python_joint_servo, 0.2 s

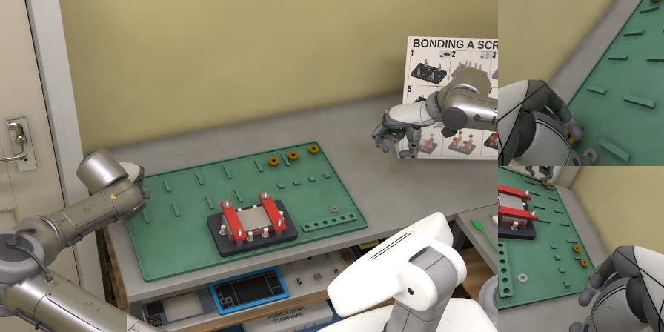R joints 94 89 -91 116 106 -43 -2, 611 -325 997, 0 0 -100, 71 71 0, 11, tips 16 31 122, 18 70 124, 7 47 80, -11 43 71. L joints 84 66 -95 102 71 -34 36, 730 243 879, 2 -1 -100, -87 50 -2, 11, tips 17 -32 122, 18 -71 124, 7 -47 80, -11 -43 71. Torso joints 628. Base. Camera -352 408 2049, 67 -27 -69, -33 -94 5
right.servo_j([1.648, 1.559, -1.593, 2.033, 1.851, -0.746, -0.035])
right.gripper.move(0.011)
right.move_thumb(0.016, 0.031, 0.122)
right.move_index(0.018, 0.070, 0.124)
right.move_middle(0.007, 0.047, 0.080)
right.move_ring(-0.011, 0.043, 0.071)
left.servo_j([1.460, 1.152, -1.657, 1.774, 1.247, -0.587, 0.634])
left.gripper.move(0.011)
left.move_thumb(0.017, -0.032, 0.122)
left.move_index(0.018, -0.071, 0.124)
left.move_middle(0.007, -0.047, 0.080)
left.move_ring(-0.011, -0.043, 0.071)
torso.move(0.628)
base.move(0.000, 0.000, 0.000)

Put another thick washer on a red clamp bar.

right.move_thumb(0.016, 0.032, 0.122)
right.move_middle(0.006, 0.047, 0.080)
left.servo_j([1.429, 1.141, -1.656, 1.765, 1.208, -0.571, 0.653])
left.move_thumb(0.016, -0.032, 0.122)
left.move_index(0.018, -0.070, 0.124)
